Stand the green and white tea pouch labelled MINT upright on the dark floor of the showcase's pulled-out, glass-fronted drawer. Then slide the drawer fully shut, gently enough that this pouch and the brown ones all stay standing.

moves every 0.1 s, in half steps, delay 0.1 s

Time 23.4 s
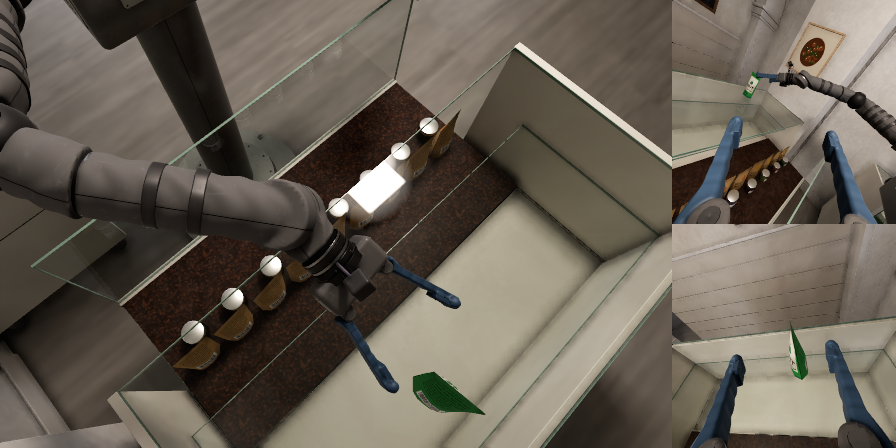C570 R531661263570545445437505423124e404616313 L521650416482507402408464515124e492711511

R498490479e504492504
hold
hold
hold
R508514494499500499479
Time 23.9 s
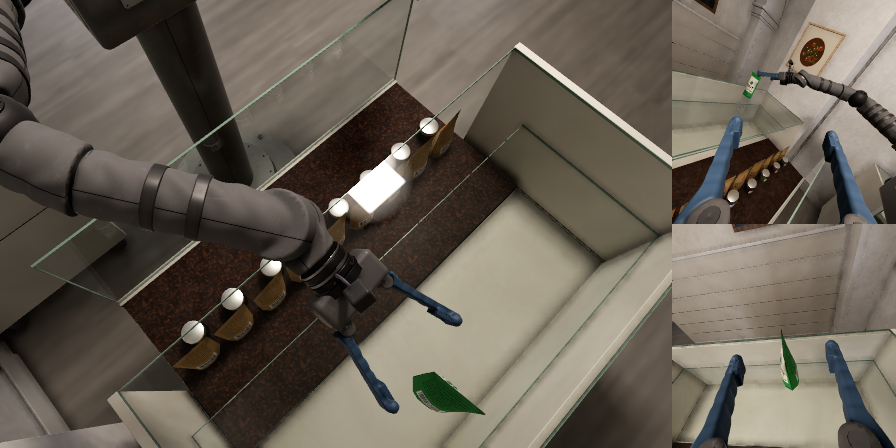C570 R530659258570543442436500423124e405614314 L521650416481507402408464515124e492711511

R519530488499500499460
R535550478500498500460
R543560472500498500460
R550562467500498500460
R548556466500498500460
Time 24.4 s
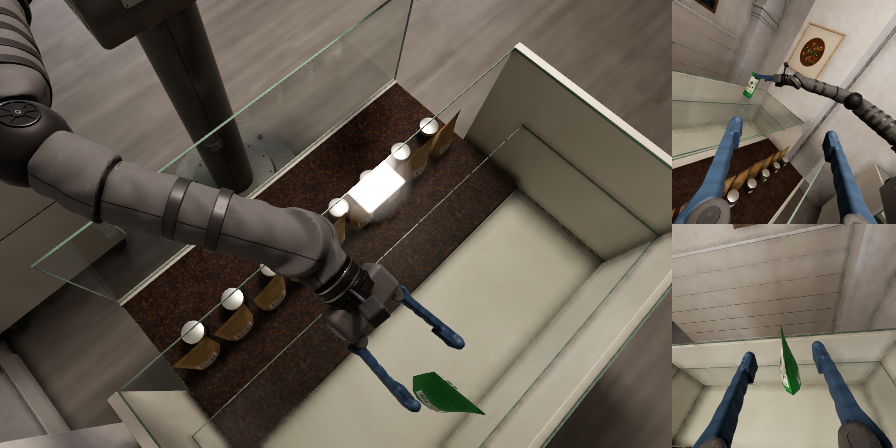C570 R537668253570543443437500423084e413623317 L521650416482507402408464515124e492711511

R543542469
R536530473499500499500
R522516482
hold
hold
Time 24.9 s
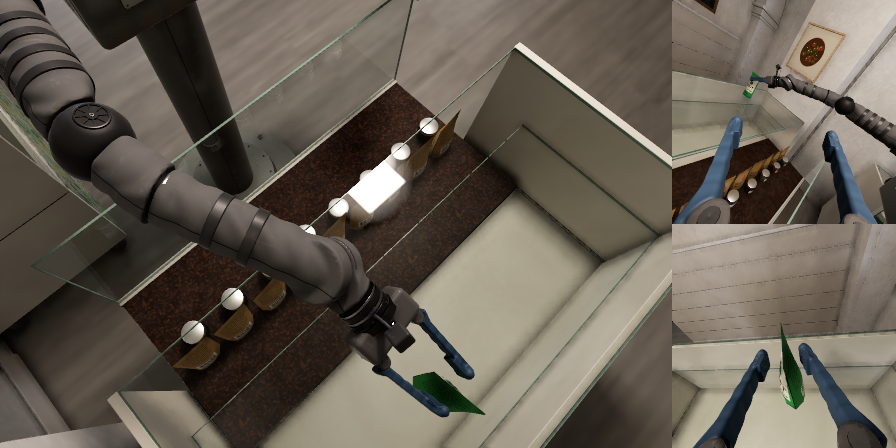C570 R543674249571542443437500422047e424632323 L521650416482507402408464515124e492711511

R501500499500500500468
hold
hold
hold
hold
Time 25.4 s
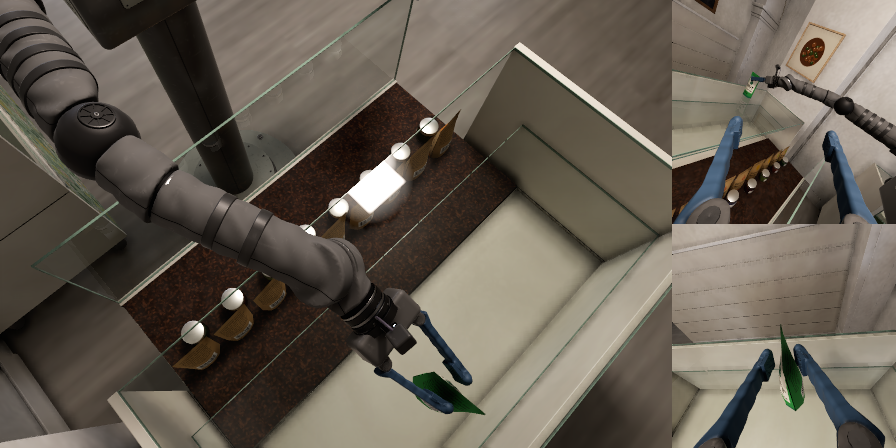C570 R543674249571542443437500422018e424632324 L521650416481507402408464515124e492711511

R500500500
R499496501
R495482506
R489462512
R484444515e467442480
R482440519
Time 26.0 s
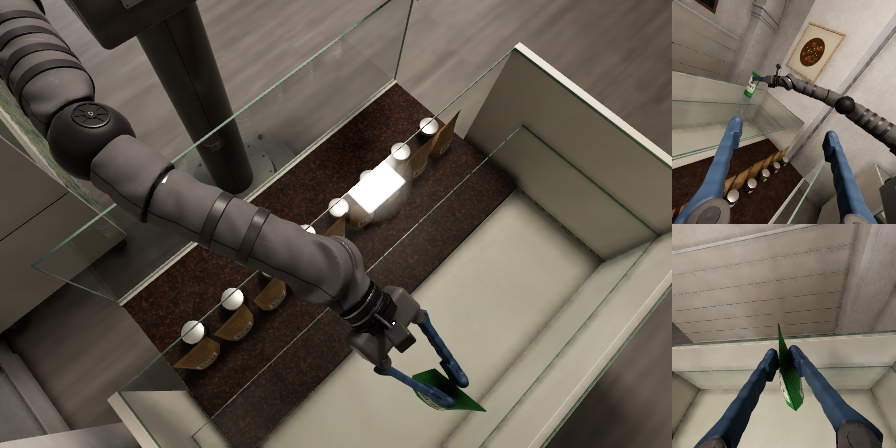C570 R542671250571542443437500422016e421628322 L521650416481507402408464515124e492711511

R485454513
R490474510
hold
hold
R500500500
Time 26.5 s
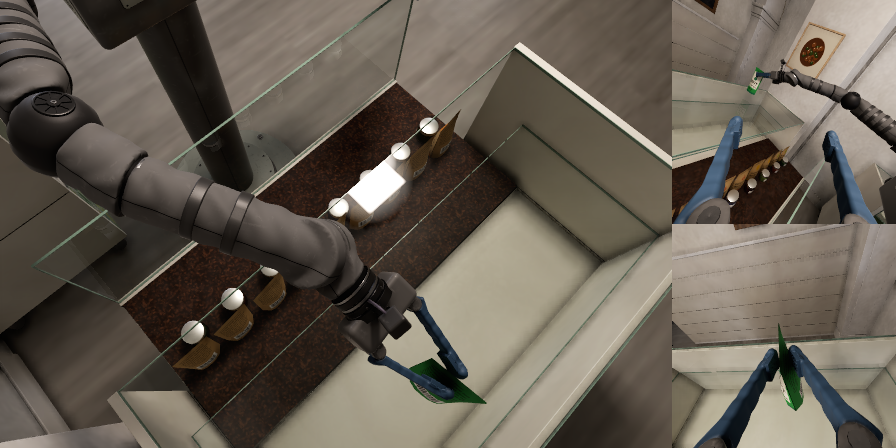C570 R540664252571542443437500422016e418622320 L521650416481507402408464515124e492711511

hold
R496500510500496500500
R488500530500490500500
R475500559500480500500
R460500586500470500500
R451500611500462500500
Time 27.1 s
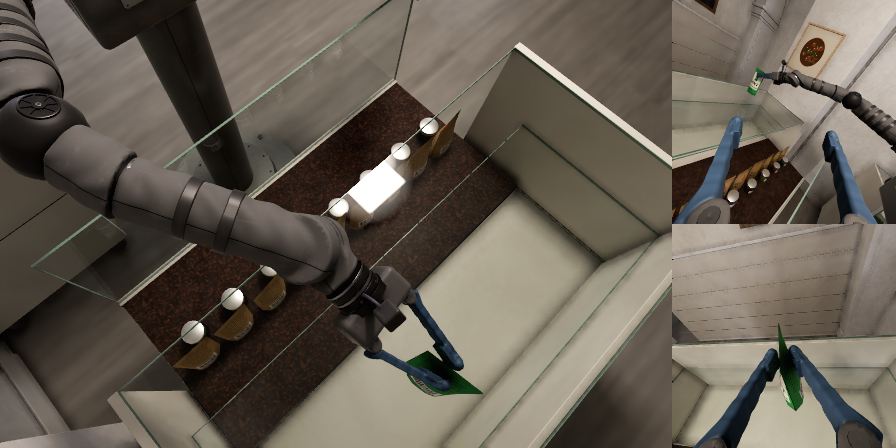C570 R539664256573542446441500420016e413620317 L521650416481507402408464515124e492711511

R445500626500458500500e388474458
R441500636500454500500e393476465
R440500641501452501500e400474475
R438502642501452501500e409476480
R440500641503452500500e418472489
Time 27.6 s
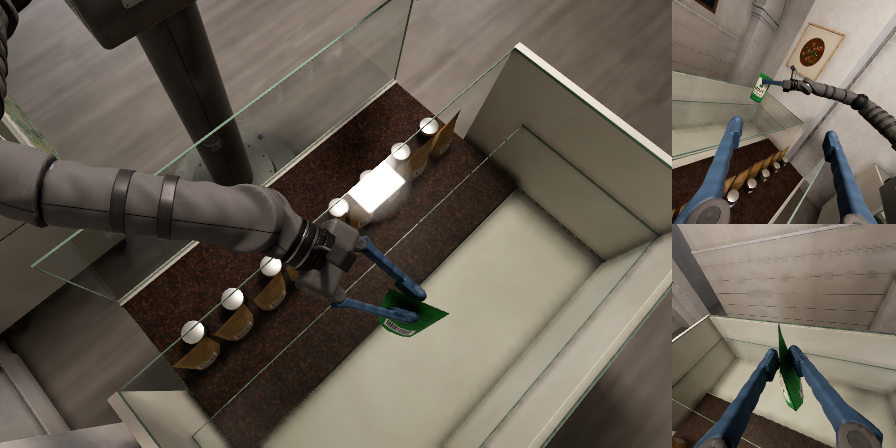C570 R528664280585542468465499406016e392616309 L521650416481507402408464515124e492711511

R438502642503452500500e428466495
R437500641503452500500e438458502
R437500641500452500500e448450506
R437500641500452500500
R437502641501450501500
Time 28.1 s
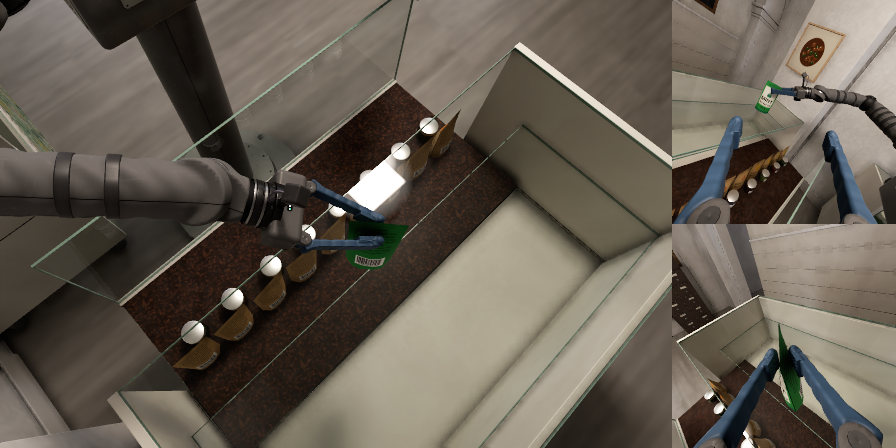C570 R514663311591542499500499400016e375608308 L521650416481507402408464515124e492711511

R437502641501450501500
R435502639501452501500
R435500639501452501500
R435502639501452501500
R435506639500452500500
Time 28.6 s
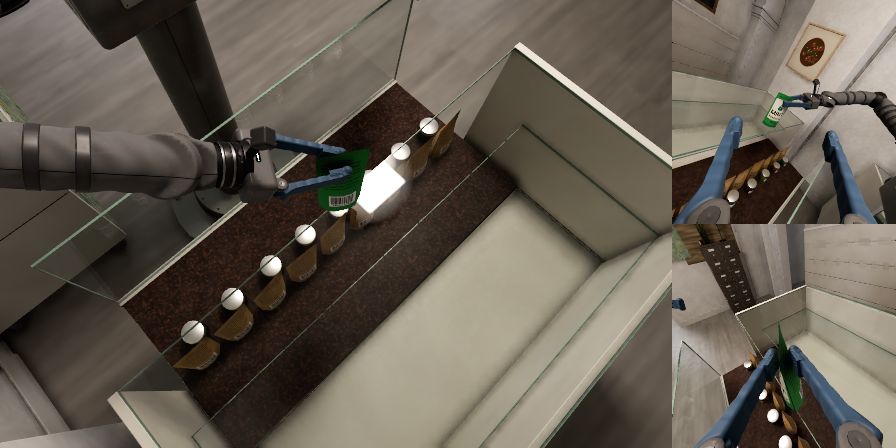C570 R503663336587542526529500404016e371599311 L521650416481507402408464515124e492711511

R435520637500452500500
R438536631500454500500e516500501
R443560619501458501500e525526491
R450584604501464501500
R459606582501470501500
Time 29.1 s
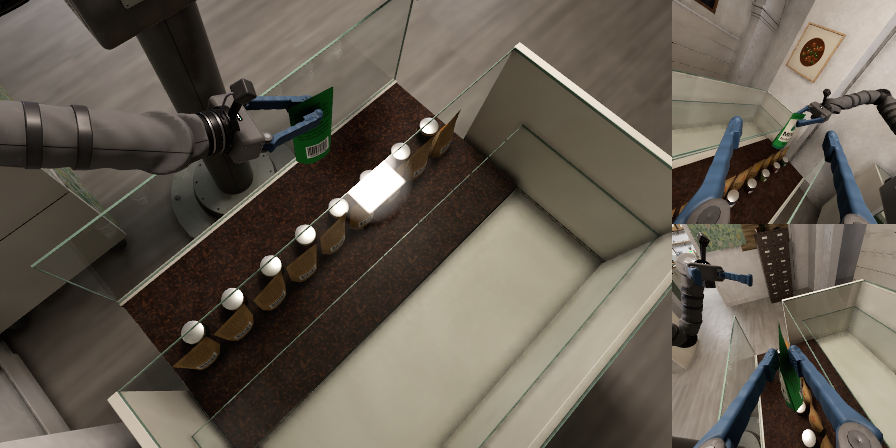C570 R489670365573542554559500420016e374598311 L521650416481507402408464515124e492711511

R471624560500478500500
R481636537500486500500
R491642519
R495646509
R499646501e517632488
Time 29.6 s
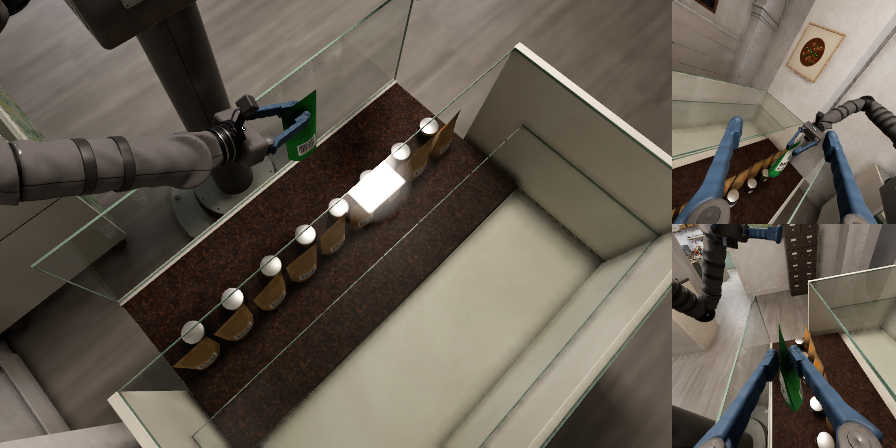C570 R484696375566542563569500428016e381620306 L521650416482507402408464515124e492711511

R497646500
R499646499
R499646499
R499646501
R497646500
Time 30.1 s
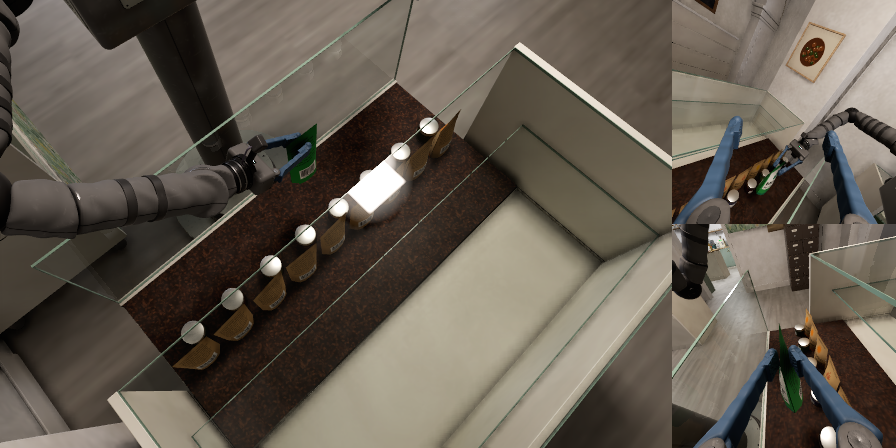C570 R484725375565542563569500428016e385645307 L521650416482507402408464515124e492711511

R499646501
R499646499e520610535
R500644500e520608540
R499632499
R499614501
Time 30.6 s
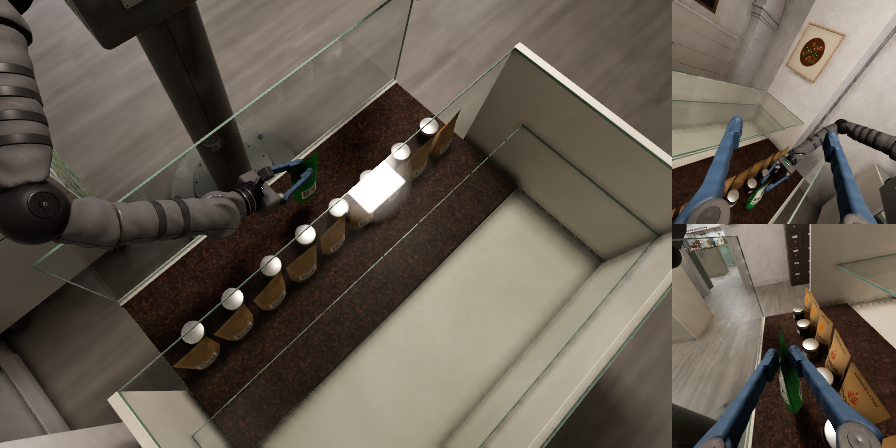C570 R484755375565542563569500428016e390667314 L521650416482507402408464515124e492711511

R499590499
R499568499
R500546500
R500526500
hold
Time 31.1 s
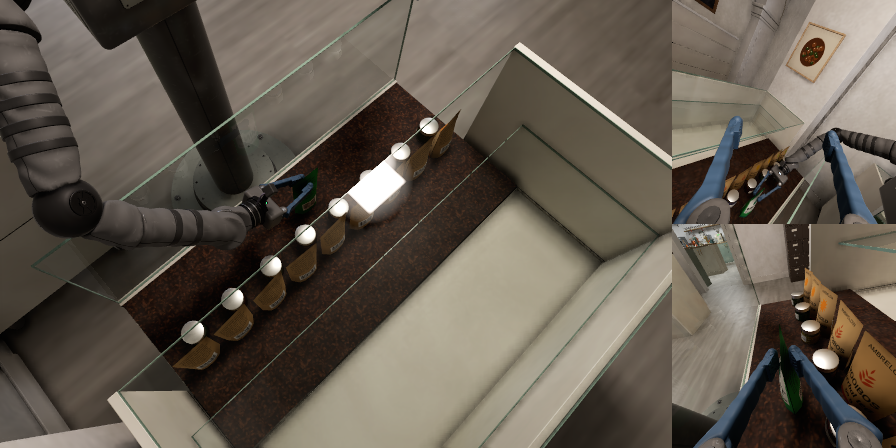C570 R484770375566542563569500428016e393677319 L521650416482507402408464515124e492711511

hold
hold
R500502500500500500524
hold
hold
hold
